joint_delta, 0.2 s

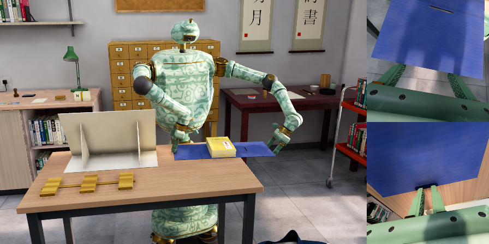R joints 97 17 -131 116 -124 83 3, 310 -147 19, -9 -30 -95, 96 -27 0, 16. L joints 79 53 -116 59 -61 76 -143, 452 370 -13, -16 -55 -82, -96 27 1, 91. Torso joints 351. Base. Camera 1808 -616 672, -90 32 -30, 34 94 -1

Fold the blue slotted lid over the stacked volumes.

R514568508561459455524500 L500501500502500498502500 B500500500
